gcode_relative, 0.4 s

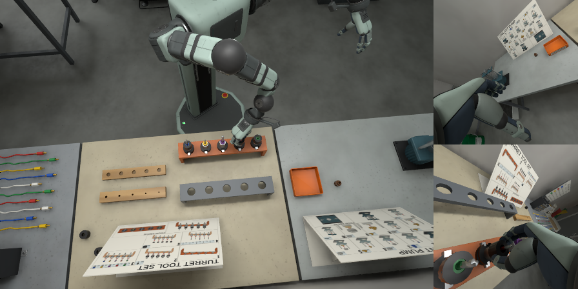R 435 -155 152, 0 0 -100, 3 -100 0, 27, tips 14 20 104, 20 59 105, 5 60 105, -9 36 46. L 430 346 354, 0 0 -100, -100 0 0, 81, tips 13 10 103, 18 -89 104, 3 -89 105, -11 -90 102. Base. Camera 664 -445 1087, -27 20 -94, 60 80 0

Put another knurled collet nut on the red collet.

T1 G91 G1 X0.2 Y-0.7 Z0.2 A-0.3 B-0.1 C-36.5 S12.4
T1 M100 (thumb) -1.4 -0.1 -0.1
T2 G91 G1 X-0.3 Y0.3 Z0.0
